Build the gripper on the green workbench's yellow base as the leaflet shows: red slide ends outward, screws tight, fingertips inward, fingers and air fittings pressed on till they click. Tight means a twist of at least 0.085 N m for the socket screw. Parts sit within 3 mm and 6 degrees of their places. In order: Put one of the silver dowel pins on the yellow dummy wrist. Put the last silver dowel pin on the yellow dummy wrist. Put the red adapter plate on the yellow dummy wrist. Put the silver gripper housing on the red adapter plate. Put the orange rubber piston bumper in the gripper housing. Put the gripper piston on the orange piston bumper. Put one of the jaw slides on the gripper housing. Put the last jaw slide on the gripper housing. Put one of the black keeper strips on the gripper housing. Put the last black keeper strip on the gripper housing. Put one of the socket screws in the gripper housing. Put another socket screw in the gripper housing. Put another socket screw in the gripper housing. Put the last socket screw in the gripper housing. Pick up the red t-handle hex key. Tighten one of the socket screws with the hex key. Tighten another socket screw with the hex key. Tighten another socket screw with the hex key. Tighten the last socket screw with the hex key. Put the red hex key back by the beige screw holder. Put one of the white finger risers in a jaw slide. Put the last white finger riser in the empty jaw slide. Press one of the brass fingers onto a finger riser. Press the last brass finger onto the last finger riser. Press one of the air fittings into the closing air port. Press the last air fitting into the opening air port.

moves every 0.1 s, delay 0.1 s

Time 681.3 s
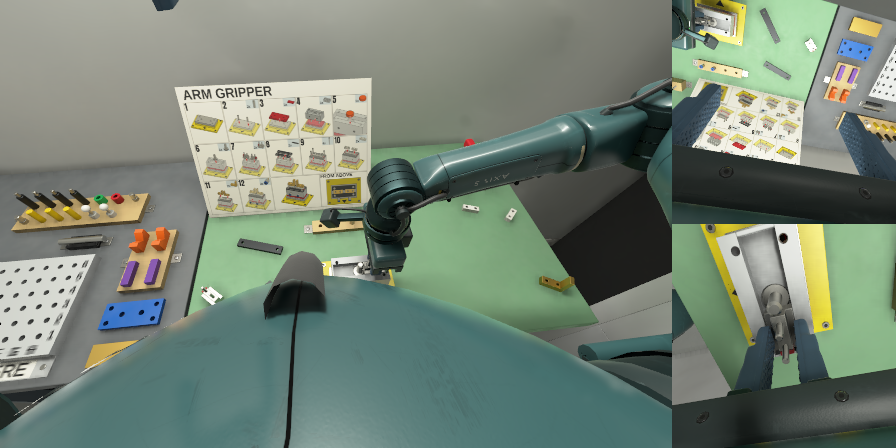C556 R520618306500600500488500599020e591544311 L458515298500600500401500487110e397495274 E494555

R503469508 L450514502500489500500e468504461
R508463518 L457530502500488500490e471508464
R516464530 L472546503500488500500e475517475
R521469538 L486557502500488500492e479523487
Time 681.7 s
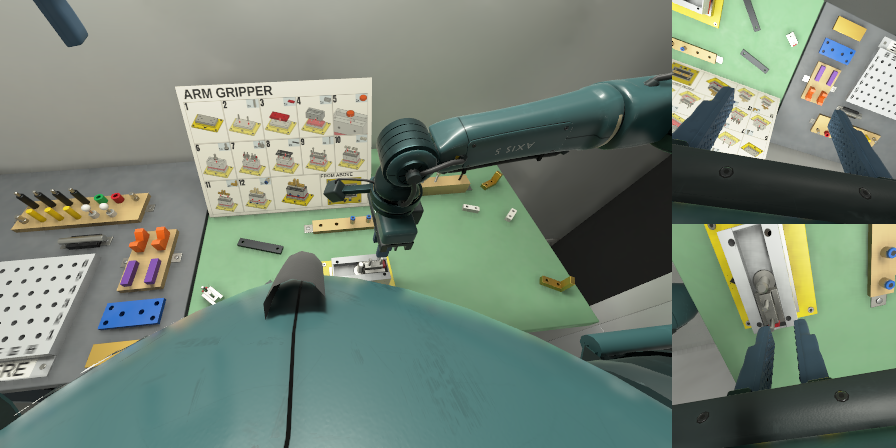C556 R522605311499600501488499599020e595537310 L439524299501600500404501471087e385497259 E494555

R523479544 L493563501500488501500e483525494
R524488548 L494563500500487501491e486524495
R525496549 L495563500500487500500e488525496
R526499549 L495563500500488500492e489524497
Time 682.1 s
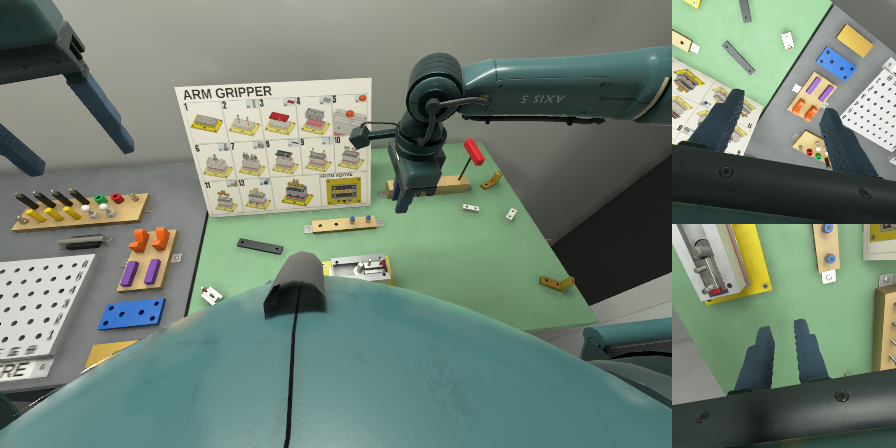C556 R532597330499600500488500599020e601532306 L436550299500600499411500454070e378507255 E494555

R523500544 L495563501501488500500e491523498
R519500536 L495563500501488500491e493523500
R510501520 L495562500500488500500e494523502
R503500507 L495562500500488500491e496521504
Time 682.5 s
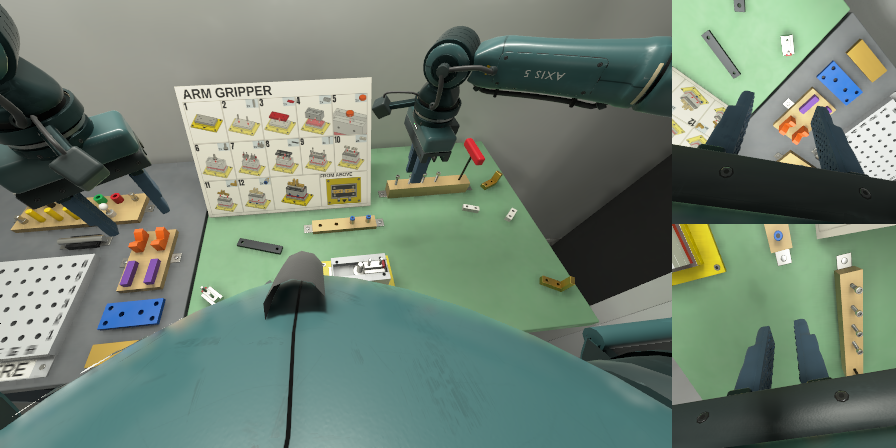C556 R540596347499600500489500599020e602532305 L434577299500600500421500439054e374517255 E494555

L495563500501487500500e498520505
R500500500 L495563500501488500492
L495563501500488499500
R500500500 L495561501500488499496
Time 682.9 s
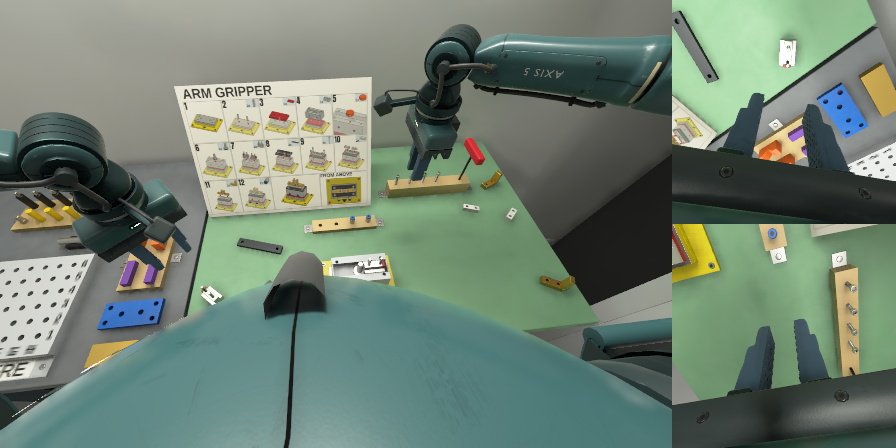C556 R541596348499600501488499599020e602532305 L432604299500600500433500426037e373526258 E494555

L496553500501490500500
L497542500501492500500e505513511
L498524500e504508507
L499508501500498500500
